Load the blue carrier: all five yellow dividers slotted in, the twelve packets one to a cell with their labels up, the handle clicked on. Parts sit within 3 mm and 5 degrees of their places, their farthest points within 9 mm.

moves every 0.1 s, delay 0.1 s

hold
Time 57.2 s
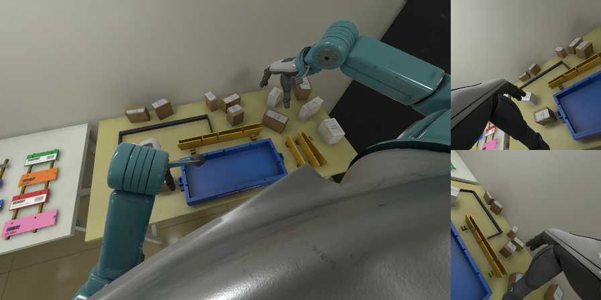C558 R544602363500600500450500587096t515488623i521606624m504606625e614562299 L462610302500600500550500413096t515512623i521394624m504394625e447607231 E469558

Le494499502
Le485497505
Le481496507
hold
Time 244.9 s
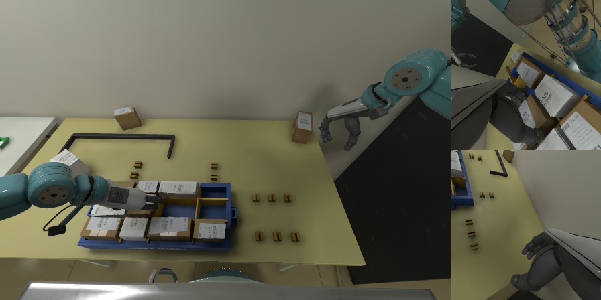C552 R582601331516594470456534583046t515516624i521577626m504577625e625552266 L441632300493596528400491503063t516494625i521415625m504415625e369557248 E501552

Lt500502500i500498500m500497500
L500497500t500502500i500497500m500497500
L500485500t499505500i500495500m500495500
L499471503500498501500t499505500
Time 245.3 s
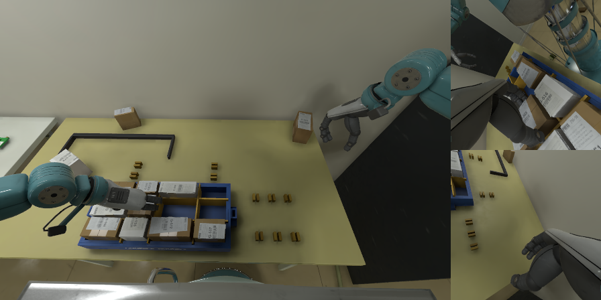C552 R582601331516594470456534583046t515516624i521577626m504577625e625551266 L441631300492596528400491503069t516496625i521412625m504412625e369556248 E501552

L495466514497492503500t500502500
L491467527494485505500t500499500
L488472536492480505500
L487476540490477506500
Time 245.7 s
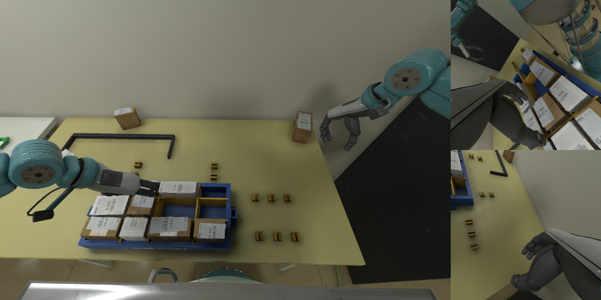C552 R582601331516594470456534583046t515516624i521577626m504577625e625551266 L438617308484596521402486489075t515499625i521409625m504409625e370555253 E501552

L486478541489477506500
L486479541490477505500
L485480540490477504500
L486481538490478503500e517499533
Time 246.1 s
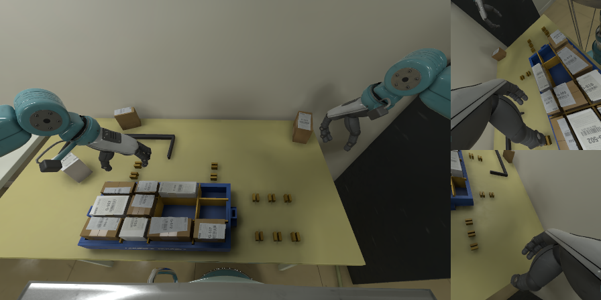C552 R582601331516594470456534583046t515516624i521577626m504577625e625551266 L432607324473596498412474459074t515498625i521409625m504409625e377559267 E501552

L488484532491482502500
L490488524494487502500
L495493513497493501500
hold
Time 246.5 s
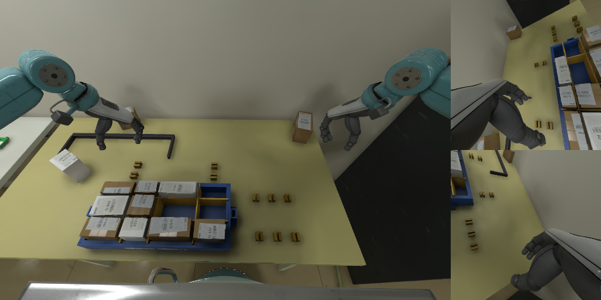C552 R582600331516594470456534583046t515516624i521577626m504577625e625551266 L428601336473594480425466443074t515498625i521409625m504409625e382557276 E501552

L500500500
hold
B500500501
B500501511
B499501528
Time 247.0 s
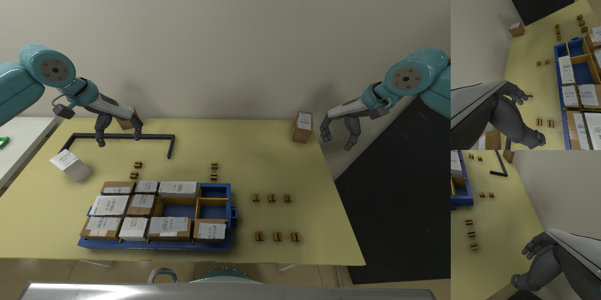C552 R582600331516594470456534583046t515516624i521577626m504577625e625551267 L428600336473594479426466442074t515498625i521409625m504409625e382557275 E501552

B499501544
B499501553
B499501552
B499501541
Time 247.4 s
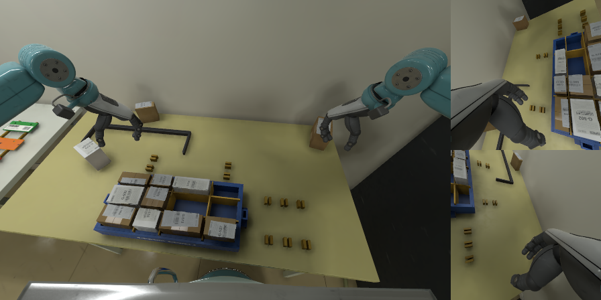C552 R582600331516594470456534583046t515516624i521577626m504577625e624551268 L428600336473594479426466442074t515498625i521409625m504409625e381557273 E501552

B500500523
hold
hold
hold
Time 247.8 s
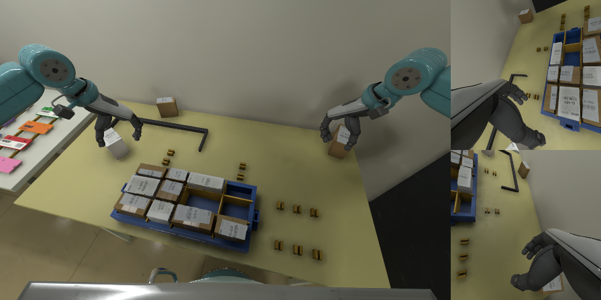C552 R582600331516594470456534583046t515516624i521577626m504577625e625551266 L428600336473594479426466442074t515498625i521409625m504409625e382557276 E501552

hold
hold
hold
hold
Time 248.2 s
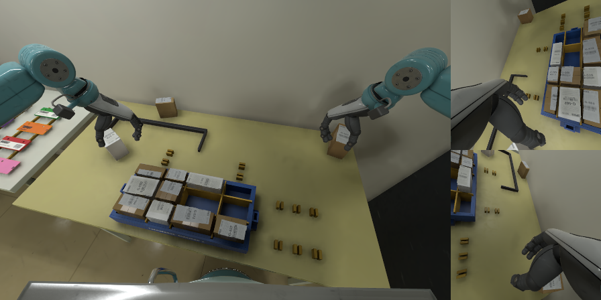C552 R582600331516594470456534583046t515516624i521577626m504577625e625551266 L428600336473594479426466442074t515498625i521409625m504409625e382557276 E501552

R511506510503507501500t500495500i500505500m500506500
R522512521505515502500t500489500i500511500m500511500
R531517528507521503500t500484500i500516500m500516500
R534519532509523503500t500482500i500517500m500517500
